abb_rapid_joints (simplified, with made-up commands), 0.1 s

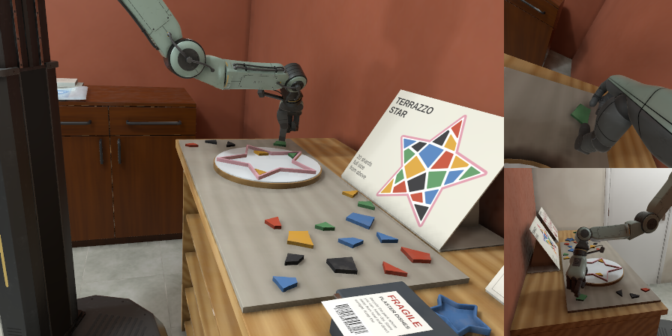R joints -27 32 57 33 -71 -65, 591 388 36, 0 0 -100, 7 100 0, 27, tips 22 24 129, 22 88 131, 8 52 89, -13 49 79. Torso joints 784. Base. Camera 564 -989 409, -5 94 -34, 99 8 7
MoveAbsJ [-26.8,31.5,57.1,33.0,-70.9,-65.1], v10, fine, tool0;
g_MoveTo 26.9;
Set_thumb [22.3,24.1,128.9];
Set_index [22.2,88.1,130.5];
Set_middle [8.1,52.0,89.2];
Set_ring [-13.3,48.5,79.3];
Set_torso [783.9];
Set_base [0.0,0.0,0.0];

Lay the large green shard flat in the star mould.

MoveAbsJ [-27.8,31.6,55.2,33.1,-68.8,-65.3], v80, fine, tool0;
g_MoveTo 26.6;
Set_thumb [22.4,24.4,128.9];
Set_index [21.9,87.7,130.5];
Set_middle [8.2,52.3,89.0];
Set_ring [-13.3,48.9,78.9];
